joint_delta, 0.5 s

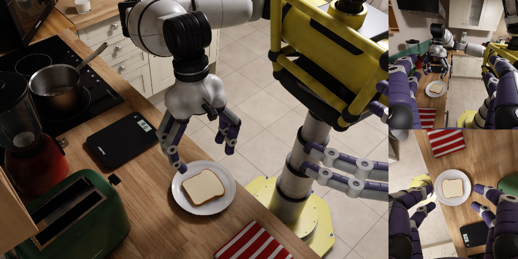R joints 91 15 -66 101 96 -101 94, 584 50 186, 2 23 -97, 99 -11 -1, 115, tips 29 -70 234, 29 70 234, -29 70 234, -29 -70 234. L joints 34 39 28 132 -54 84 -93, 404 314 429, 16 -98 -7, -98 -17 6, 202, tips 29 117 235, 29 -117 234, -29 -117 234, -29 117 234. Torso joints 587. Camera 915 554 949, -35 -57 -75, -85 52 0

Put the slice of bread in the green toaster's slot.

R557439341414557512424501t500500500i500501500m500501500r500499500 L499499501501499499500500 T501
